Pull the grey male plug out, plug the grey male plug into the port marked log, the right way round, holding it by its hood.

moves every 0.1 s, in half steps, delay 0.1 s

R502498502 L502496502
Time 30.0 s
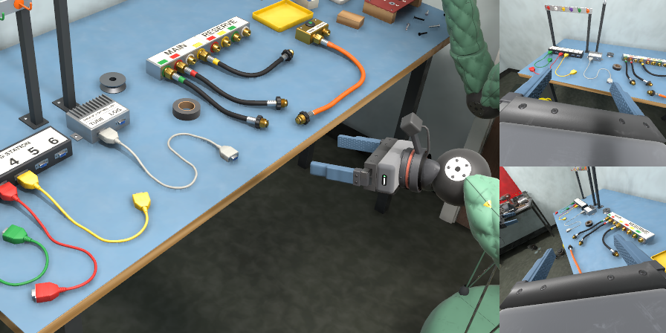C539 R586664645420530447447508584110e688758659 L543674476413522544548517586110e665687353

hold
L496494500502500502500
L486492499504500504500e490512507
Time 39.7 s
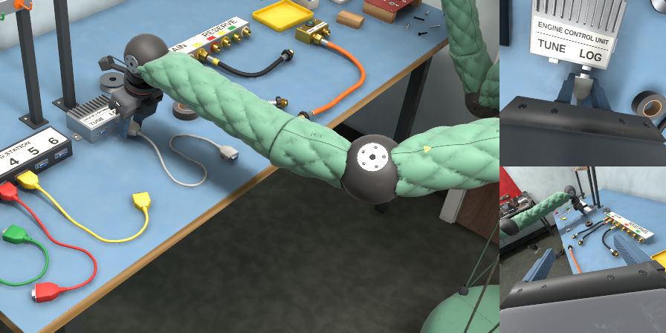C539 R586664645420530447447508584110e688758660 L450730556480597516564500577030e567680476

L496496504
L496496504
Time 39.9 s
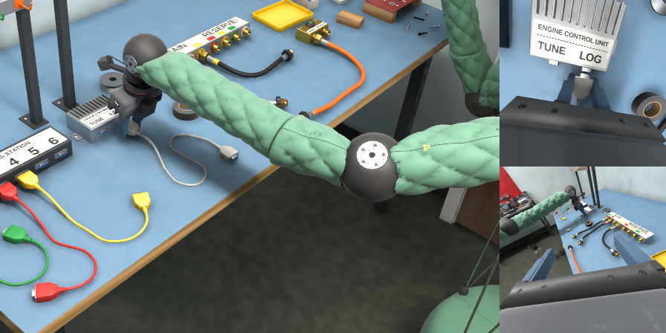C539 R586664645420530447447508584110e688758660 L450730556480597516564500577030e567679478

L494494504
L492494506
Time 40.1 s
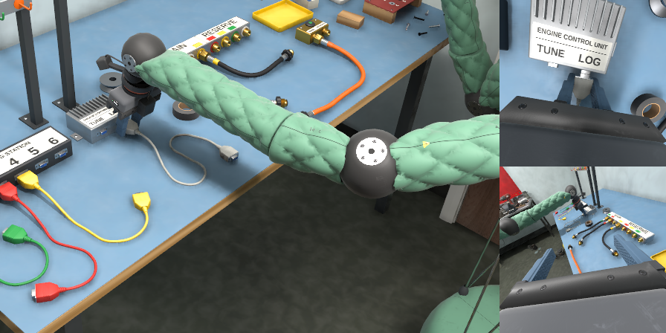C539 R586664645420530447447508584110e688758660 L449730557480597516564500577030e567678479

L490494507
L488494509
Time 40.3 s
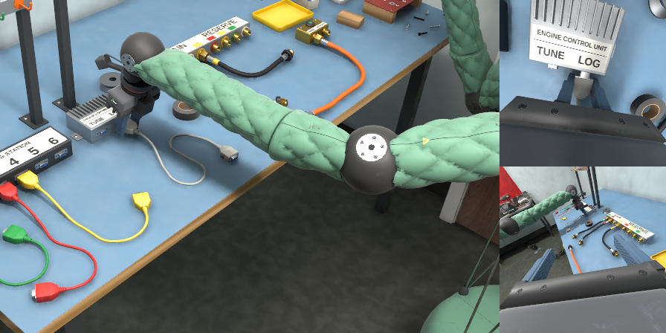C539 R587664645420530447447508584110e688758660 L449730557481597516564500577030e567677481

hold
L494494502
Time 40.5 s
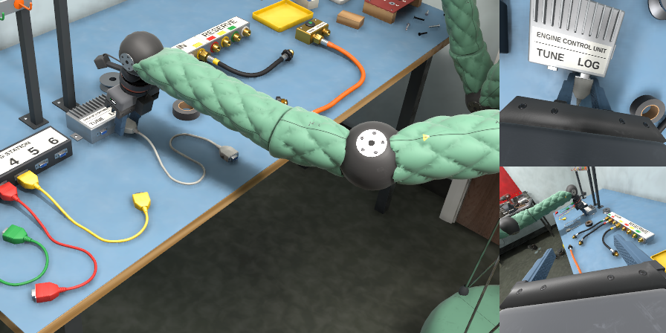C539 R587664645420530447447508584110e688758660 L448730558481597516564500577030e567677482

L500494498
L506494494
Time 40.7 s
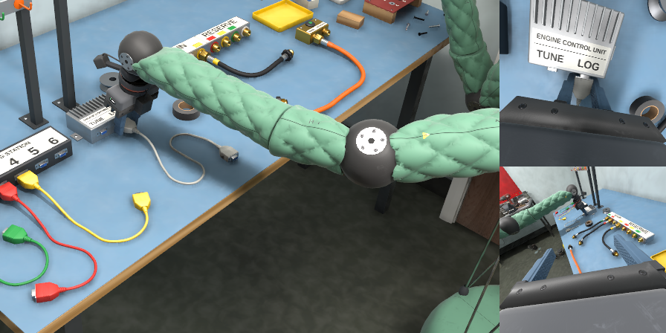C539 R587664645420530447447508584110e688758660 L448730558481597516564500577030e567677481

L508494494
hold
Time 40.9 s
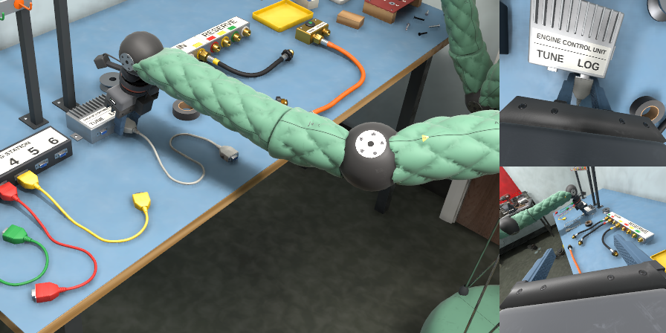C539 R586664646420530447447508585110e688758660 L448730558480597517564500577030e567678479

hold
L508494496
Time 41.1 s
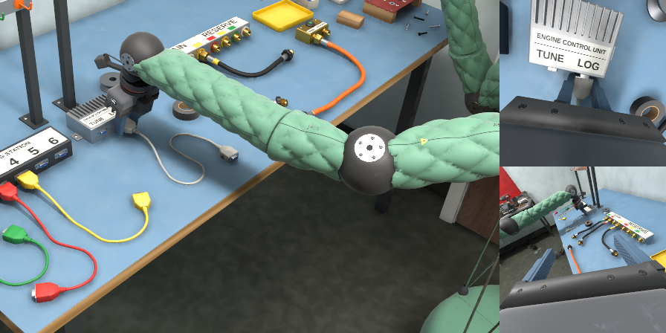C539 R586664646420530447447508585110e688758660 L448730558480597517564500577030e567678479

L508494496500500500530
L506494496
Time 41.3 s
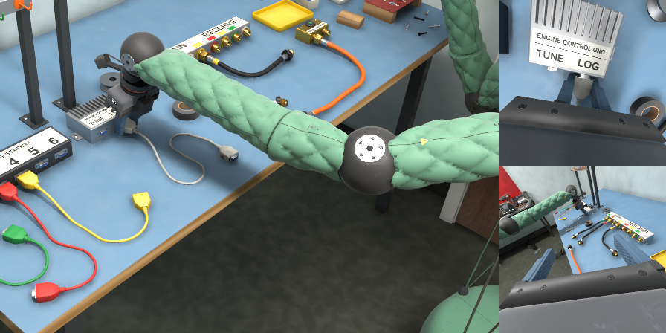C539 R586664645420530447447508584110e688758660 L448730558479596517564500577030e567678479

hold
hold
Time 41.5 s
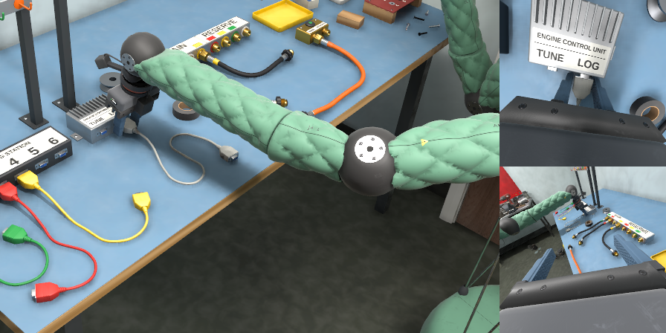C539 R587664645420530447447508584110e688758660 L449730557480596517564500577057e567678478

L502496498
L506484496
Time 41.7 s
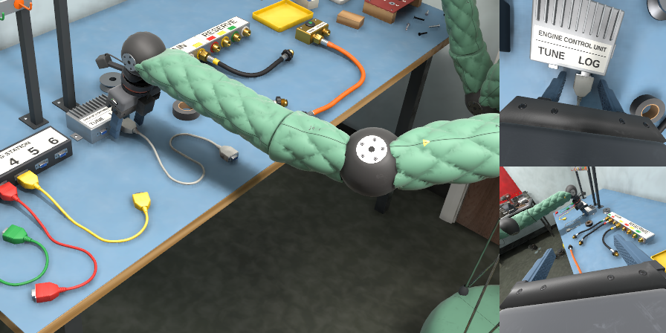C539 R587664645420530447447508584110e688758660 L449730557480597517564500577060e567678479

L511464489
L521436481
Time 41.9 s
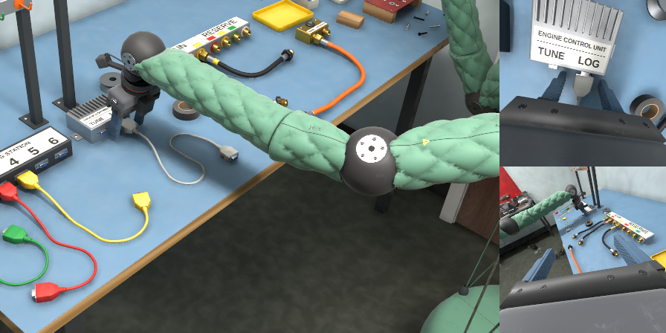C539 R586664646420530447447508584110e688758660 L449728557480597516564500577060e567678476

R504496496 L529416476
L535404474e496482466
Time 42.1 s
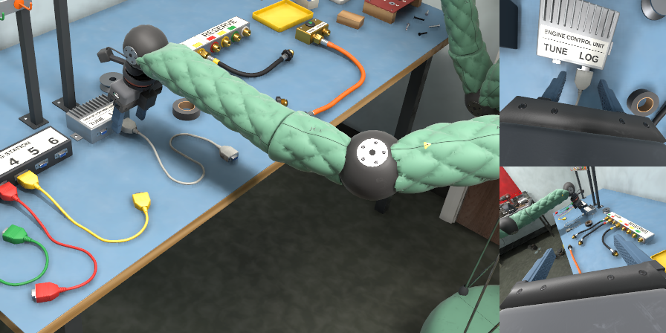C539 R586664645420530447447508584110e688758660 L452721555479596516564501577060e566676470

L535404474e496480470
L529420476e497482480
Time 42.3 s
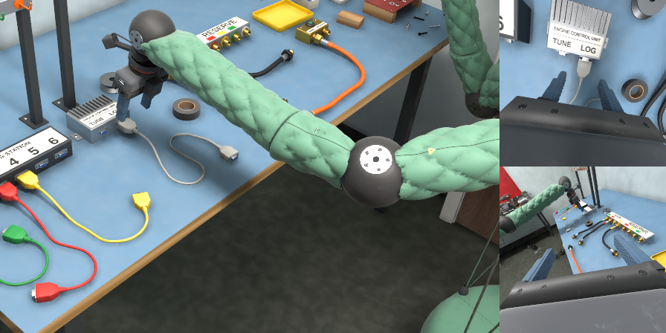C539 R587664645420530447447508584110e688758660 L455710552479596516564501577060e566674465

L523438481
L515466489
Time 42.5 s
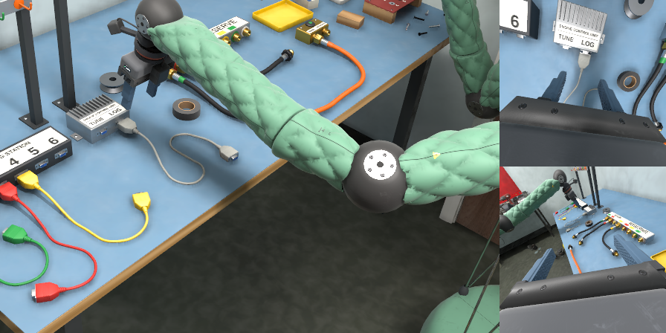C539 R587664645420530447447508584110e688758659 L458703550479596516564501577060e566673461

hold
hold
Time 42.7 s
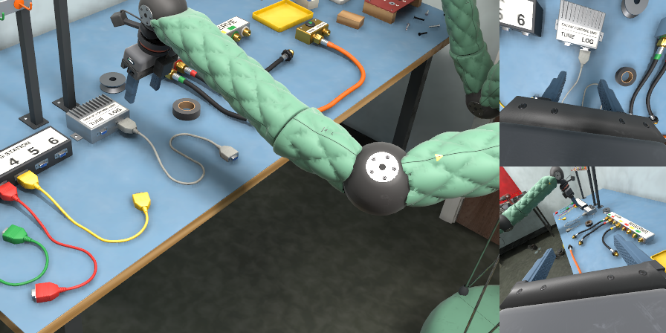C539 R586664645420530447447508584110e688758659 L459700549480596516564500577060e566673461

hold
hold
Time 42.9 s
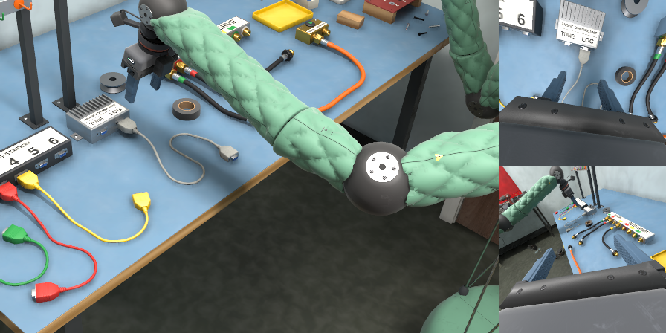C539 R586664645420530447447508584110e688758659 L459700549480597516564500577060e566672461

hold
hold
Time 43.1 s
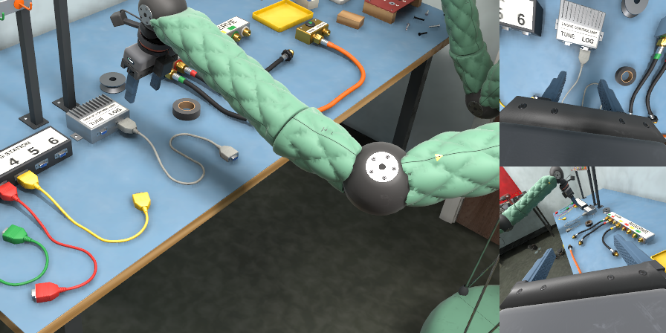C539 R586664645420530447447508584110e688758659 L459700549480597516564500577060e566672461

L502496498
hold
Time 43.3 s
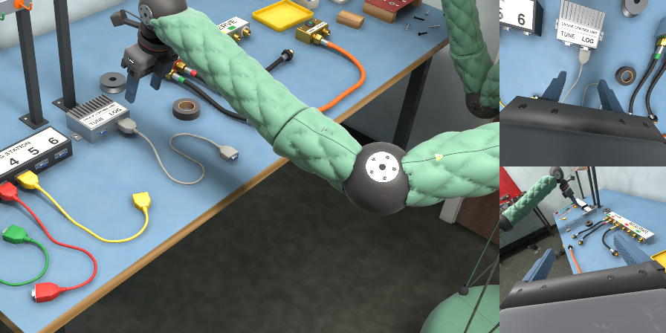C539 R586664645420530447447508584110e688758659 L459700549480597516564500577060e566672461

hold
hold
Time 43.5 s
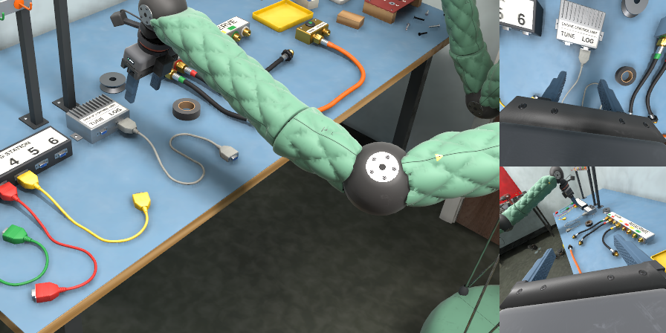C539 R586664645420530447447508584110e688758659 L459700549480597516564500577060e566672461

done
